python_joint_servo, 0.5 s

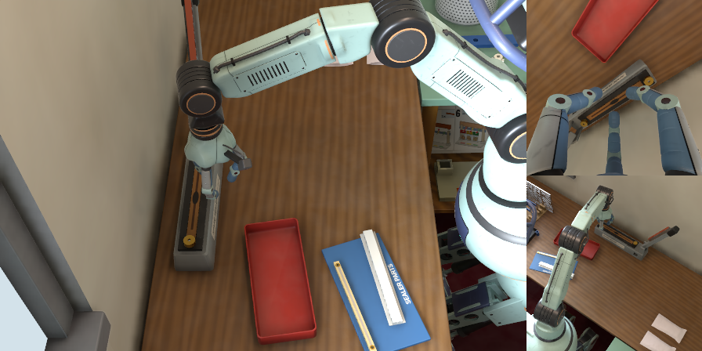R joints -14 26 70 -3 74 -9, 544 132 196, 0 0 -100, 91 41 0, 40, tips 0 -28 147, 25 14 147, -24 14 146. Torso joints 165. Base. Camera 287 1017 1317, 12 -62 -77, -99 -9 -8
arm.servo_j([-0.245, 0.452, 1.215, -0.052, 1.286, -0.163])
arm.gripper.move(0.040)
arm.move_thumb(0.000, -0.028, 0.147)
arm.move_index(0.025, 0.014, 0.147)
arm.move_middle(-0.024, 0.014, 0.146)
torso.move(0.165)
base.move(0.000, 0.000, 0.000)

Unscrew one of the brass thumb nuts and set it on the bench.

arm.servo_j([-0.228, 0.537, 1.112, -0.040, 1.304, 0.049])
arm.gripper.move(0.042)
arm.move_thumb(0.000, -0.029, 0.147)
arm.move_index(0.026, 0.014, 0.147)
arm.move_middle(-0.026, 0.014, 0.147)
